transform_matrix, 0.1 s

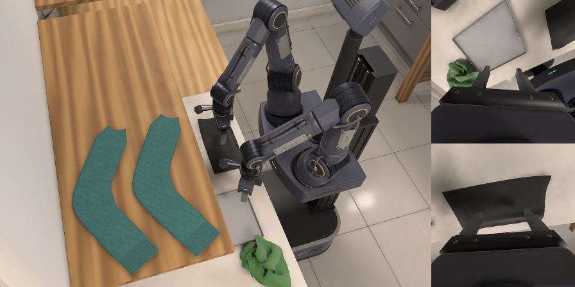R 352 -107 62, 0 0 -100, -10 -100 0, 94. L 364 214 144, 0 0 -100, -56 -83 0, 57. Base. Camera 724 866 1466, -20 -54 -82, -95 30 3
right matrix: 0.995 -0.096 0.004 0.352 -0.096 -0.995 -0.003 -0.107 0.004 0.003 -1.000 0.062; gripper: 0.094
left matrix: 0.826 -0.564 -0.002 0.364 -0.564 -0.826 0.002 0.214 -0.003 -0.001 -1.000 0.144; gripper: 0.057
base: 0.000 0.000 0.000

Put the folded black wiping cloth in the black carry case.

right matrix: 0.998 -0.058 0.002 0.353 -0.058 -0.998 0.001 -0.097 0.002 -0.001 -1.000 0.045
left matrix: 0.892 -0.451 -0.003 0.371 -0.451 -0.892 0.000 0.243 -0.002 0.001 -1.000 0.148
